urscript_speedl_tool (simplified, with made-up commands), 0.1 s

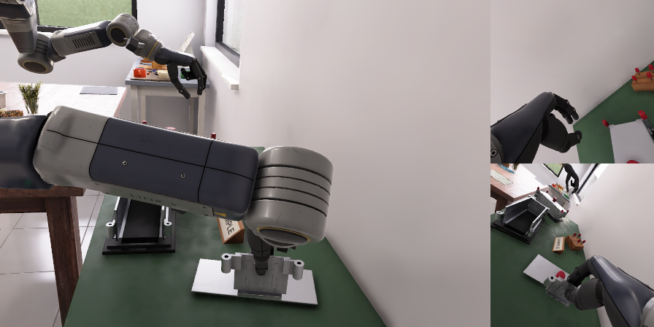R 50 324 429, 2 98 18, 10 -18 98, 0, tips 15 39 124, 23 53 126, 7 54 125, -10 40 61, -21 40 55. L -127 222 1030, 39 92 3, -92 39 -8, 20, tips 15 -29 125, 24 -64 126, 7 -64 126, -10 -40 66, -21 -39 60. Base. Camera 426, 3 38 92, 100 -8 0

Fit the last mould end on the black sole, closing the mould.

right: speedl(in_tool([0.000, 0.007, -0.038, 0.00, 0.00, 0.00]), a=5)
right: rq_move(255)
right: set_thumb([0.000, 0.000, 0.000])
right: set_index([0.000, 0.000, 0.000])
right: set_middle([0.000, 0.000, 0.000])
right: set_ring([0.000, 0.005, -0.015])
right: set_little([0.000, 0.000, 0.000])
left: speedl(in_tool([0.000, 0.000, 0.000, 0.00, 0.00, 0.00]), a=5)
left: rq_move(203)
left: set_thumb([0.000, 0.000, 0.000])
left: set_index([0.000, 0.000, 0.000])
left: set_middle([0.000, 0.000, 0.000])
left: set_ring([0.000, 0.000, 0.000])
left: set_little([0.000, 0.000, 0.000])
set_base([0.000, 0.000, 0.00])
